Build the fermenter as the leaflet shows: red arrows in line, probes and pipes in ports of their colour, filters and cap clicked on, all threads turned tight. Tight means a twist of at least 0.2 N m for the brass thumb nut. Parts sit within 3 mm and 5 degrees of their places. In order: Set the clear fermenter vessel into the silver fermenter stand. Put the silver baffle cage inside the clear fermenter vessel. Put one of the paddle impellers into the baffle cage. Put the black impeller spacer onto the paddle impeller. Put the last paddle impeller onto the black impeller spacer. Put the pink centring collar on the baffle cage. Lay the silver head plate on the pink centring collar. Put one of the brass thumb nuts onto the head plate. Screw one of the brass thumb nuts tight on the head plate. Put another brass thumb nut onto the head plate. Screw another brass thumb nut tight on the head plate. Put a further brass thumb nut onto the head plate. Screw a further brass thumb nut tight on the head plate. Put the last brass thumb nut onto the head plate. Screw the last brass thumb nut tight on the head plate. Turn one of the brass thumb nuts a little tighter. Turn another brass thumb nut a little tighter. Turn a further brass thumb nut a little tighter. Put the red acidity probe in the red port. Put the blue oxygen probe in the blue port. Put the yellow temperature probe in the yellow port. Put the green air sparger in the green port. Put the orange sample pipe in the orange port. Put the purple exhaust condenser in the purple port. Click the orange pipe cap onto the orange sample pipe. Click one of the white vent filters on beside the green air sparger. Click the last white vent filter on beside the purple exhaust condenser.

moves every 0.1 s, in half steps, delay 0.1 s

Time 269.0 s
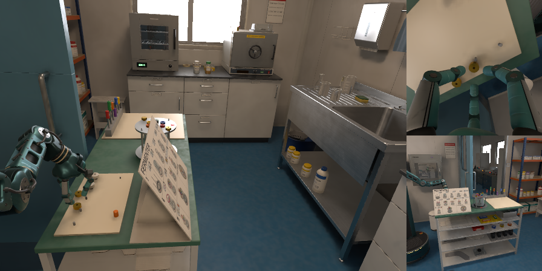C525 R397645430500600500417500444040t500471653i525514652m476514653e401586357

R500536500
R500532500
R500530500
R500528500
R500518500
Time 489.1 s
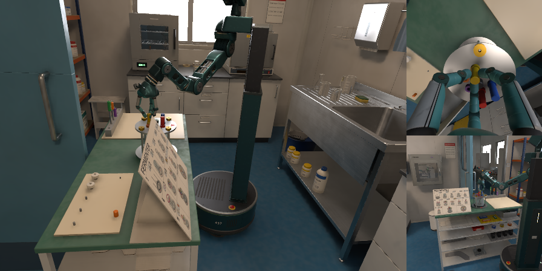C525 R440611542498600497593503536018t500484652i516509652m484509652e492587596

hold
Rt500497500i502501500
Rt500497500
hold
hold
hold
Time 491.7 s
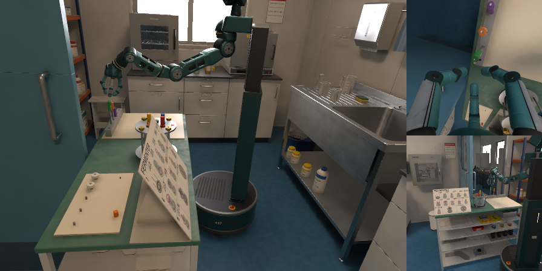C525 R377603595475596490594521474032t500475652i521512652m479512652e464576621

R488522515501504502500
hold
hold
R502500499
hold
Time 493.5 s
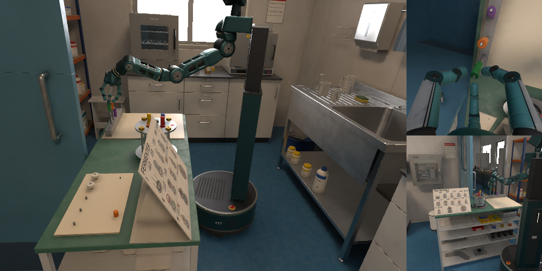C525 R374615598474596491593522471032t500475652i521512652m479512652e464580624

hold
R500500500
hold
Rt500502500i498499500m501499500
Rt500504500i496498500m503498500
hold
Rt500504500i496498500m503498500
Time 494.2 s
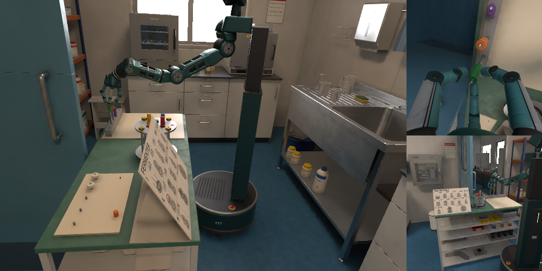C525 R374617598474596491593522471029t500477652i520511652m480512652e464580624

Rt500504500i496498500m503498500
Rt500504500i496498500m503498500
Rt500504500i496498500m503498500
Rt500504500i496497500m503498500
Rt500500501i499500500m500500501
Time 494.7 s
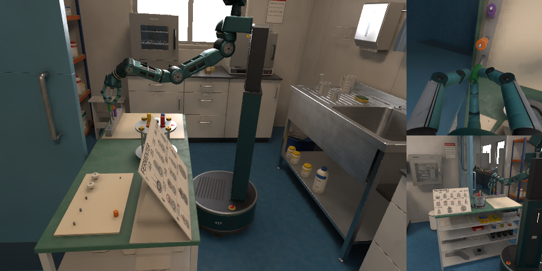C525 R374617598474596491593522471018t500483652i514508653m484509652e464580624

Rt500505497i492496495m507496496
Rt500511494i485491491m515491491
Rt500515491i480489487m520488487
R500496500
R500478500t500514493i482490489
R500456500
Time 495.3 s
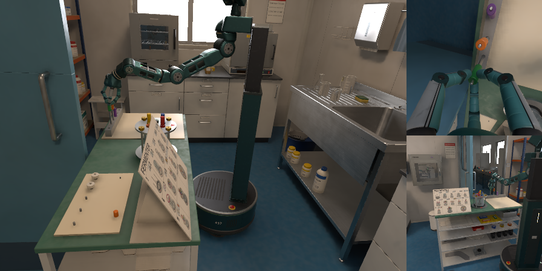C525 R374617598474596491593522471013t500485651i512507651m486508651e464580624

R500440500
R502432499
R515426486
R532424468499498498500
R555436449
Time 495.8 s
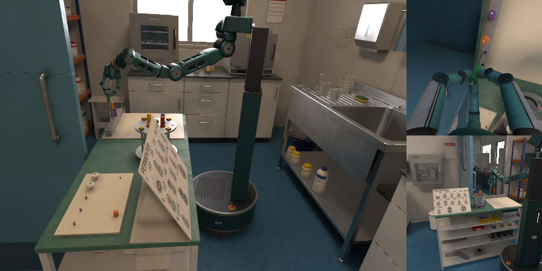C525 R376600596474596491593522471013t500485651i512507651m486508651e463574621

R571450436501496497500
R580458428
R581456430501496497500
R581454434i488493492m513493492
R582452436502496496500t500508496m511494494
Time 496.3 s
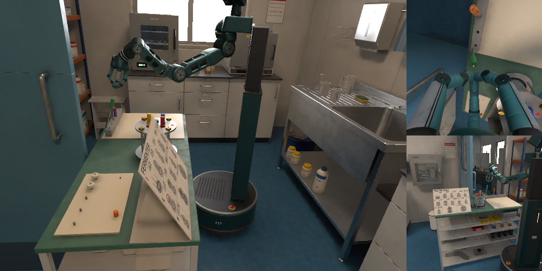C525 R395587580476596490594521474000t500492649i505503648m493504647e470575610

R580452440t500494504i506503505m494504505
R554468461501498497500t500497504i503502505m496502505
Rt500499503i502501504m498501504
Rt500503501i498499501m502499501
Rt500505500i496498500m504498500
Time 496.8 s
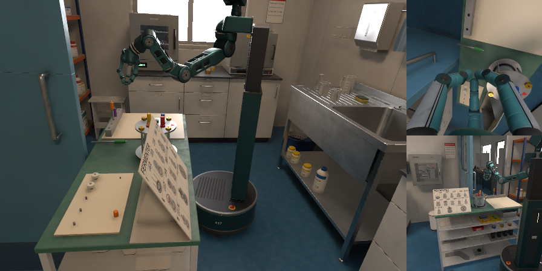C525 R408579570477597490595520476005t500489653i508505653m490506653e474573603

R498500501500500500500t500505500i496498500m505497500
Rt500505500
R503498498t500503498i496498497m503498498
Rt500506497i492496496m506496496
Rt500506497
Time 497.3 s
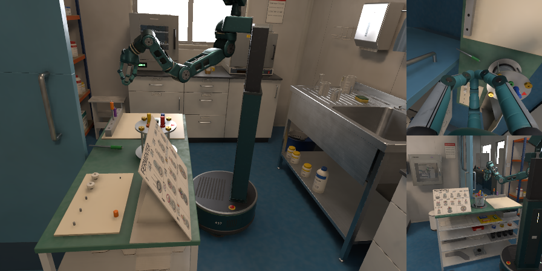C525 R408579570477597490595520476000t500492654i507504654m492504654e474572603

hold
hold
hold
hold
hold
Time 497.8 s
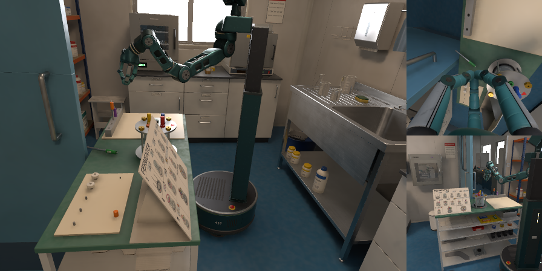C525 R408579570477597490595520476000t500493653i506504654m493504653e474572603

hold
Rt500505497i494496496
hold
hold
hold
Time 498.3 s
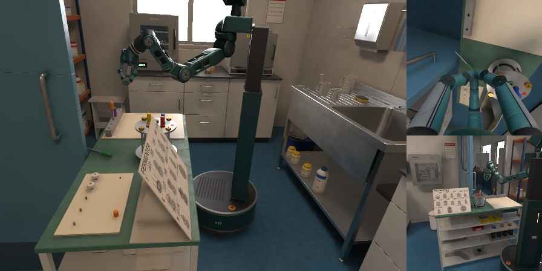C525 R408579570477597490595520476000t500492653i506504653m493504653e474573603

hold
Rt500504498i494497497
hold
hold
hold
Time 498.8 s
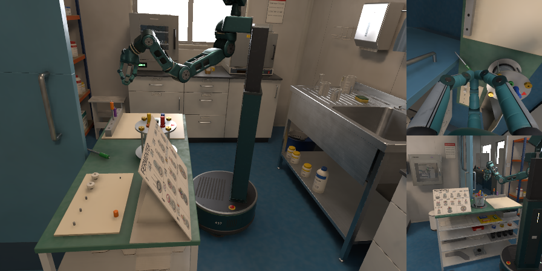C525 R408579570477597490595520476000t500492653i506504653m493504653e474573603

Ri495497497
hold
Rt500493499i506503500m496503500
hold
Rt500493499
Rt500492500i505503500m496503500
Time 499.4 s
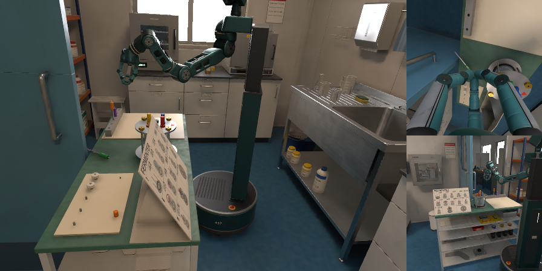C525 R408579570477597490595520476008t500487652i510506653m490506652e474573603

Rt500491501i505503500m496503500
Rt500490501i505503500m496503500
Rt500490501i504503499m496503499
Rt500490501i505503500m495503500
Rt500489501m495503500
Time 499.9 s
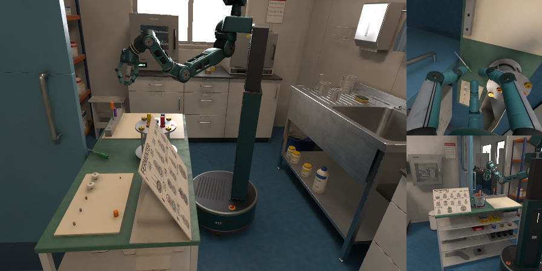C525 R408579570477597490595520476026t500473653i517510652m484509652e474572603

Rt500489500i503502500
Rt500489500
Rt500489500
Rt500488500
Rt500489499
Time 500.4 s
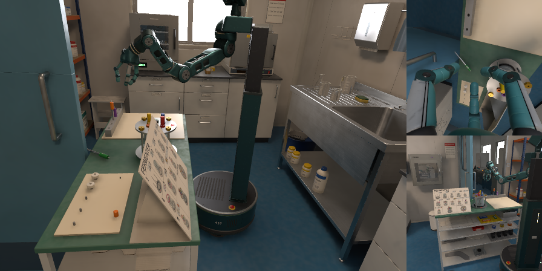C525 R408579570477597490595520476044t500456654i520512652m480512652e474573603

Rt500491499
R499500503
hold
Rt500499500
hold
